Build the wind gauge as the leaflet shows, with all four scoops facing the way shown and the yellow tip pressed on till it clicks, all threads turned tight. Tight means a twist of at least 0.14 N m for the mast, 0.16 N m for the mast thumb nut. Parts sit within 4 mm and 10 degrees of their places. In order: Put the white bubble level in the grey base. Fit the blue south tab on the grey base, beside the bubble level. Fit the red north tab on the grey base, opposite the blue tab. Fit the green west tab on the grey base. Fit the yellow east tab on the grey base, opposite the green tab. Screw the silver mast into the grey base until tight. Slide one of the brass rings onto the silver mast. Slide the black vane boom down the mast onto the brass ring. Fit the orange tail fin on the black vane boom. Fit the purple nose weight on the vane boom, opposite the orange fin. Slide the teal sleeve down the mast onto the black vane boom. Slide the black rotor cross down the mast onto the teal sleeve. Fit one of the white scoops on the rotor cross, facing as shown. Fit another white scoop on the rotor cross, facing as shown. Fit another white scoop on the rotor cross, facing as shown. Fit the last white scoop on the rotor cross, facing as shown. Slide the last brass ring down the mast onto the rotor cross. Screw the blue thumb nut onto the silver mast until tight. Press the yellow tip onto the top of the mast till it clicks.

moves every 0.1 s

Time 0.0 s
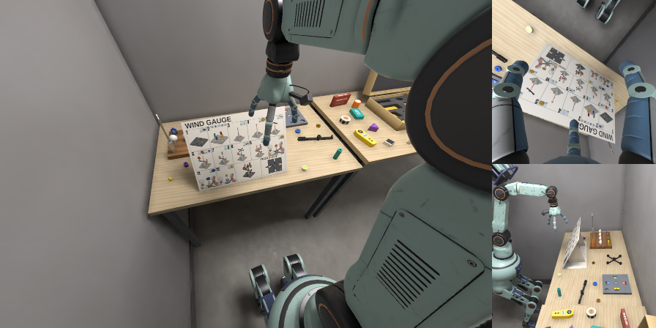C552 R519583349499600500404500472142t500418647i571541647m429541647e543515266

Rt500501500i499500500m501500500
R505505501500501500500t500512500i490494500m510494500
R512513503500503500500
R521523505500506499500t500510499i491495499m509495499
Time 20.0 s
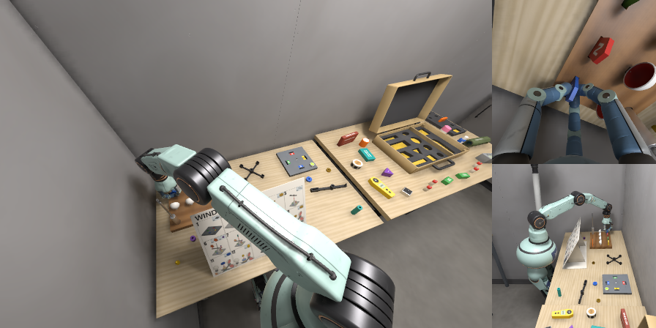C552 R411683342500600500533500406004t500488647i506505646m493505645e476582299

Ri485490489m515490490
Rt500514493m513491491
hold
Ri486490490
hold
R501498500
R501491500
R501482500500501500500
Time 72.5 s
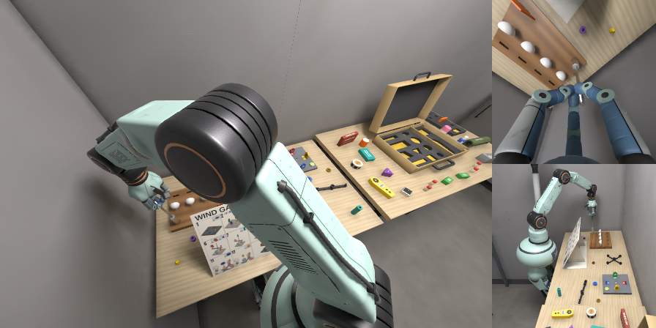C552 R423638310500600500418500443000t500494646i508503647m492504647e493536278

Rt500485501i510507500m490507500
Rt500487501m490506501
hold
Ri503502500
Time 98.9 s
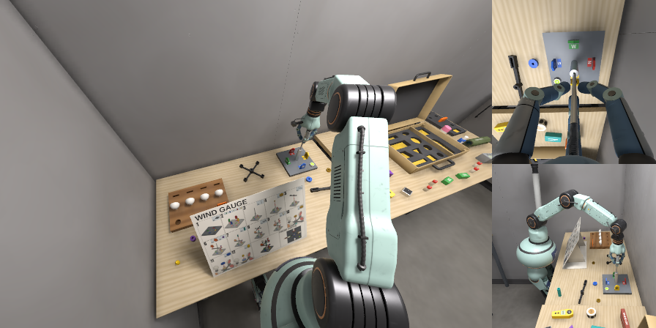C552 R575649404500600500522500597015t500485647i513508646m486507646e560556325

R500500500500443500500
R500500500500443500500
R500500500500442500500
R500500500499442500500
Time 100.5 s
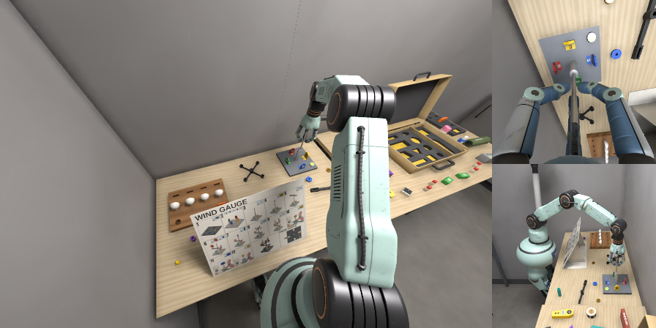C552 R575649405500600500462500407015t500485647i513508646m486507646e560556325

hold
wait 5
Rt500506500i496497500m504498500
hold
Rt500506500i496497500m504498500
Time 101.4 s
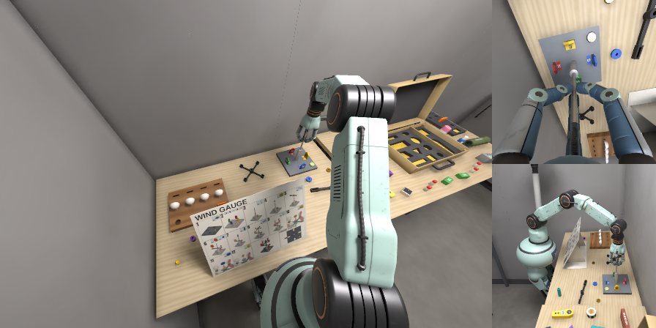C552 R575649405500600500462500408009t500489647i511506647m489506647e560556325

Rt500502500i496497500m504498500
Rt500500499i498499500m504498500
Rt500506497i494497497m505497497
R500501500t500516492i483491489m516491489
R500501500t500523486i474485479m525486480
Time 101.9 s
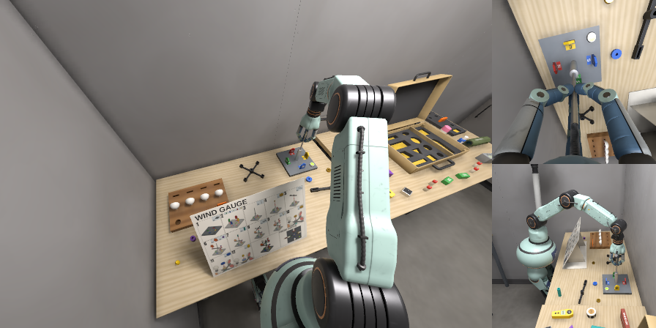C552 R575649405500600500462500408003t500491647i508505646m492505646e560556325

Rt500518489i479488484m520488485
Rt500517490i480488485
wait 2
R500500499500517500500t500520487i476486481m524486481
R499500499500536500500
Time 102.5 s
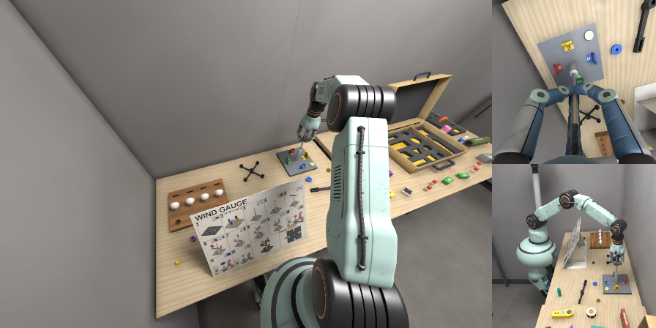C552 R575649404500600500446500416002t500492646i508504646m492505646e560556325

R499500500500547500500t500521487i475486480m525485480
R499500500500554500500t500524485i472485477m527484478
R499500499500557500500
R499500499500558500500
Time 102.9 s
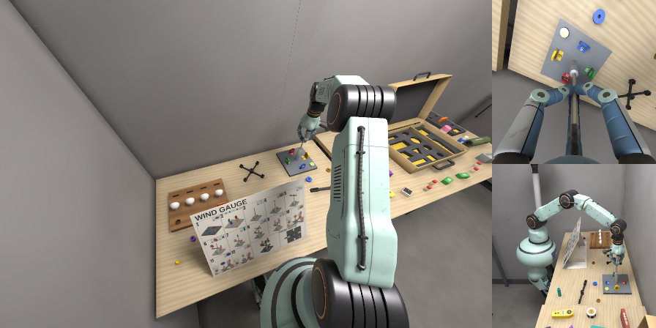C552 R575649405500600500404500471001t500492646i508504646m492505646e560556325

R499500500500559499500t500523485m527484477
R499500500500558499500
R499500500500558500500
R499500500500558500500
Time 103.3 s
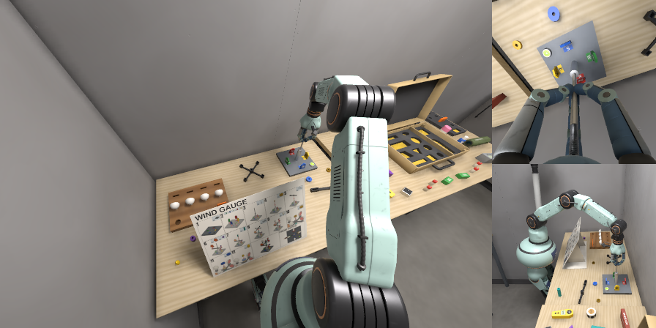C552 R575649404500600500417500556001t500492646i508504646m492505646e560556325

R499500500501557500500
R499500500501559500500
R499500500500558500500
R500500501500558500500
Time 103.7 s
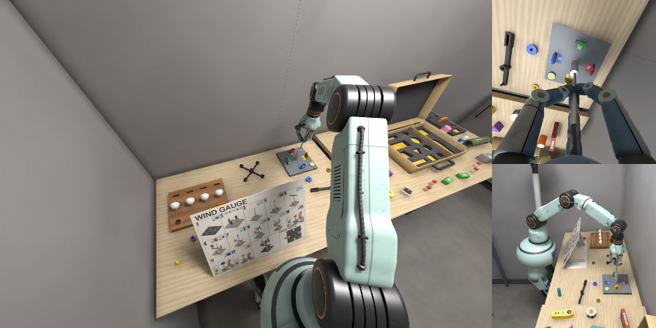C552 R575649404500600500490500599001t500492646i508504646m492505646e560556325

R500500501500558500500
R500500500501558500500
R500500500501558499500
R500500500500559500500
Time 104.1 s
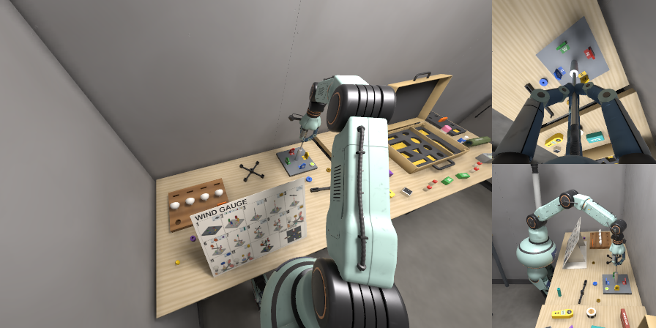C552 R575650404500600500577500563001t500492646i508504646m492505646e560556325

R500500500500558500500
R500500500500558500500
R500500500500557499500
R500500500500558499500
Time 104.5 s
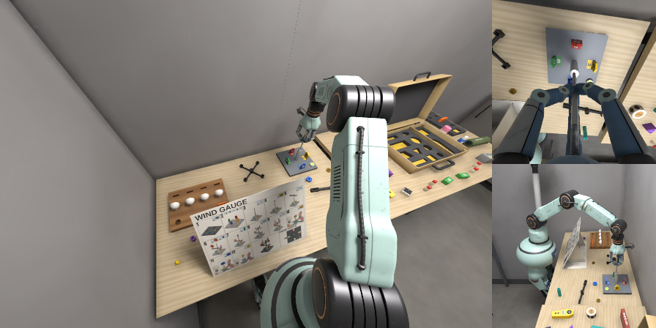C552 R575650404500600500598500481001t500492646i508504646m492505646e560556325

R500500500501558500500
R500500500501559500500
R500500500500558500500
R500500500500557500500
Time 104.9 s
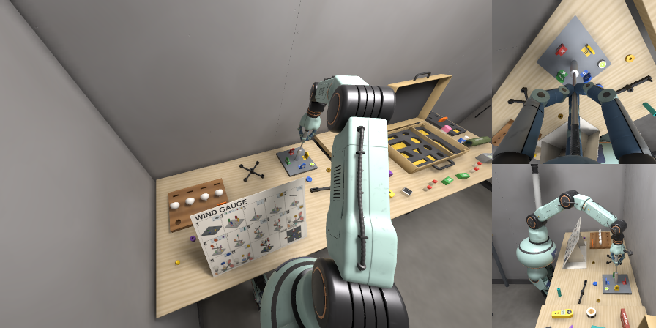C552 R575650405500600500558500418001t500492646i508504646m492505646e560556325

R500500499500550499500
R500500499500539499500
R500500499500523500500
Ri471486476m526483477
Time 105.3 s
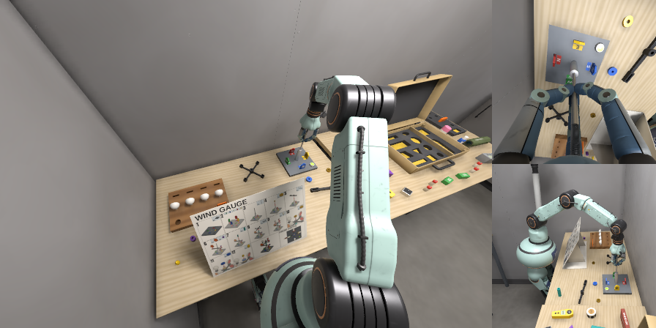C552 R575650405500600500503500400001t500492646i508504646m492505646e560556325

hold
hold
R499499499500496500500t500512493i484492490m515491490
R500499499500491500500t500499500i500499500m501500500
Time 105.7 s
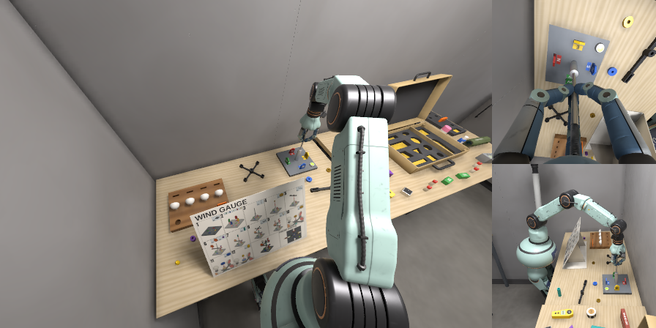C552 R575650404500600500505500400002t500491647i508504646m492504646e560556325

R500500499500478500500t500498500i502501500m498502500
R500500500499465500500t500497500i503502500m497502500
R499500500499454500500t500497499i503502499m497503499
R499500500500446500500
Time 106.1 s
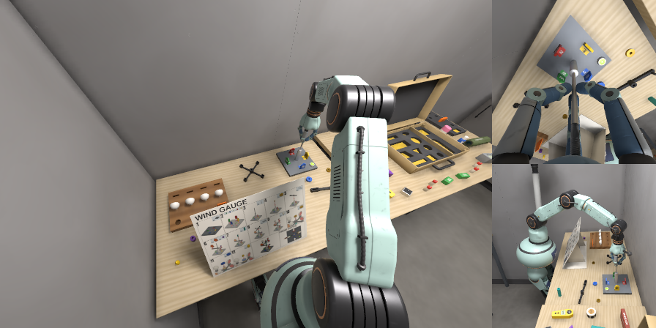C552 R575650404500600500550500414009t500488647i511506646m489506646e560556325

R500500500500443501500t500498500i502501500m499501500
R500500500500442501500t500498500m499501501
R501500500500443500500i501501501
R500500500500442500500
